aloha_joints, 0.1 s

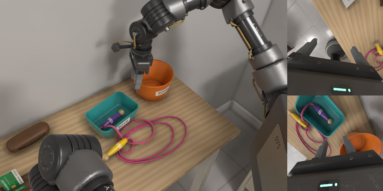R joints -41 142 43 100 -62 32 126, 543 -345 1058, 11 9 -99, 36 -93 -4, 50. L joints 120 10 -116 68 -84 35 143, 610 168 1054, 0 0 -100, 0 -100 0, 110. Torso joints 666. Camera 429 352 1720, 8 -68 -72, -99 -15 3
[2.099, 0.178, -2.027, 1.183, -1.459, 0.609, 2.489, 1.00, -0.715, 2.470, 0.753, 1.747, -1.088, 0.550, 2.192, 0.45, 0.666]

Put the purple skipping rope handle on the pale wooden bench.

[2.099, 0.178, -2.027, 1.184, -1.460, 0.610, 2.490, 1.00, -0.780, 2.498, 0.788, 1.703, -0.993, 0.523, 2.077, 0.45, 0.666]
